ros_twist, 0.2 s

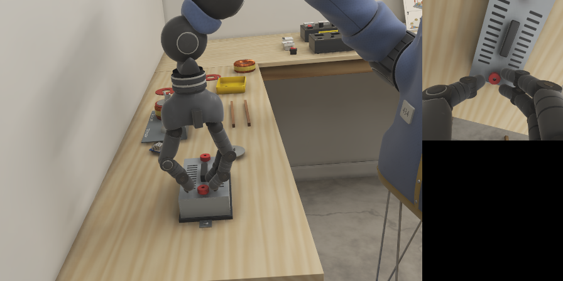R 688 142 83, 0 1 -100, -100 -8 0, 24, tips 0 -24 176, 15 23 178, -15 22 178. Camera 755 906 494, -11 -91 -40, -98 16 -9

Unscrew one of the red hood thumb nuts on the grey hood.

twist: {linear: {x: -0.001, y: -0.004, z: -0.004}, angular: {x: 0.00, y: -0.01, z: -1.71}}
gripper: {position: 0.024}
thumb: {thumb_x: 0.000, thumb_y: 0.000, thumb_z: 0.000}
index: {index_x: 0.000, index_y: 0.000, index_z: 0.000}
middle: {middle_x: 0.000, middle_y: 0.000, middle_z: 0.000}
